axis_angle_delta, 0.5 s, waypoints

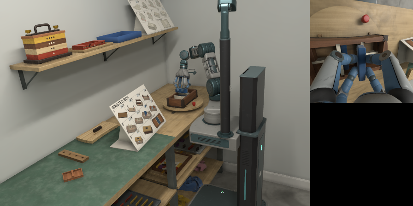R 437 -292 135, 0 35 -94, 71 66 24, 30, tips 0 -24 156, 24 0 156, 0 25 156, -24 0 157. Base. Camera -527 1540 817, 52 -78 -35, -85 -52 -9

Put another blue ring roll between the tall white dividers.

position: 0.2 0.1 -0.8; rotation: 0.82 -0.48 0.32 0.9; gripper: 1.5; thumb: 0.1 0.5 -0.2; index: -1.0 -0.4 -0.5; middle: 0.4 -0.7 -0.3; ring: 0.8 -0.4 -0.4
base: 0.0 0.0 0.0
